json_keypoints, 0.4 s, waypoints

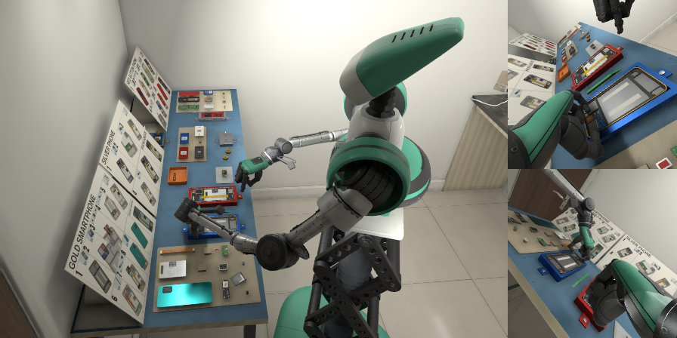R 418 -103 924, 31 31 -90, 65 62 44, 0, tips 21 44 80, 18 48 125, 6 44 74, -10 40 66, -22 39 59. L 532 88 868, 0 -1 -100, -35 94 -1, 25, tips 16 -20 107, 16 -74 108, 6 -45 66, -10 -41 59, -21 -41 54. Base. Camera 88 1031 1941, 19 -76 -62, -97 -26 2
{"right": {"points": [380.1, -140.1, 1032.0, 411.1, -109.5, 919.7, 424.0, -97.1, 928.5], "thumb": [20.9, 44.0, 80.2], "index": [17.5, 47.9, 124.6], "middle": [5.7, 43.7, 74.2], "ring": [-10.1, 39.9, 66.5], "little": [-22.2, 39.0, 59.4]}, "left": {"points": [531.8, 89.7, 988.4, 524.4, 109.3, 868.2, 540.0, 67.6, 868.7], "thumb": [16.3, -19.9, 106.5], "index": [16.3, -74.3, 107.8], "middle": [6.2, -44.6, 66.2], "ring": [-9.6, -41.1, 59.0], "little": [-21.2, -40.8, 53.5]}, "base": [0.0, 0.0, 0.000]}

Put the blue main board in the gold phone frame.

{"right": {"points": [380.2, -140.0, 1031.9, 411.1, -109.4, 919.7, 424.1, -97.0, 928.4], "thumb": [20.9, 43.9, 79.9], "index": [17.5, 47.8, 124.6], "middle": [5.7, 43.7, 74.1], "ring": [-10.1, 39.9, 66.6], "little": [-22.1, 39.0, 59.3]}, "left": {"points": [523.7, 96.4, 1003.9, 515.8, 117.1, 883.7, 532.2, 73.3, 884.2], "thumb": [15.9, -18.5, 106.3], "index": [16.3, -74.6, 107.8], "middle": [6.2, -44.1, 67.7], "ring": [-9.7, -41.2, 59.8], "little": [-20.6, -40.4, 54.0]}, "base": [0.0, -0.1, 0.000]}
